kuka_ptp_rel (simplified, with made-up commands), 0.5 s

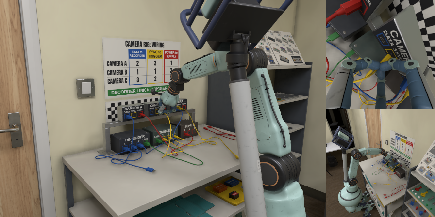R joints 0 2 92 -3 37 65, 593 -3 1021, 60 -2 -80, 36 -89 29, 1, tips 0 -9 133, 6 3 130, -8 6 134. Torso joints 91. Base. Camera -403 773 1296, 77 -61 -20, -62 -79 0

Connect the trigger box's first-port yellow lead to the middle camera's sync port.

PTP_REL {A1 0.03, A2 1.78, A3 -2.60, A4 0.11, A5 0.86, A6 -0.13}
GRIP(0.0)
